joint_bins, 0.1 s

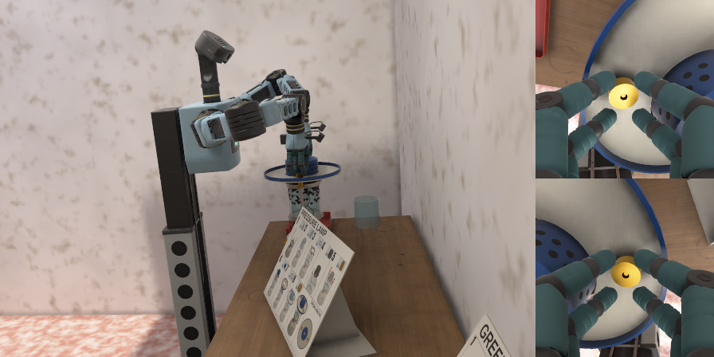R joints 107 64 -96 135 -76 81 -4, 340 -152 1096, 1 19 -98, -26 -95 -18, 13, tips 18 -15 131, 19 15 131, -19 15 131, -19 -15 131. L joints 120 36 -110 122 -67 67 -1, 358 46 1095, -2 -18 -98, 18 -97 17, 14, tips 18 15 131, 19 -15 131, -19 -15 131, -19 15 131. Torso joints 774. Base. Camera 342 -1699 1414, -7 97 -21, 99 5 -9

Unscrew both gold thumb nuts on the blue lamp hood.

129 129 127 129 128 127 173 29 128 128 128 128 128 128 128 128 128 128 128 128 123 129 133 128 125 132 85 31 128 128 128 128 128 128 128 128 128 128 128 128 128 128 128 128
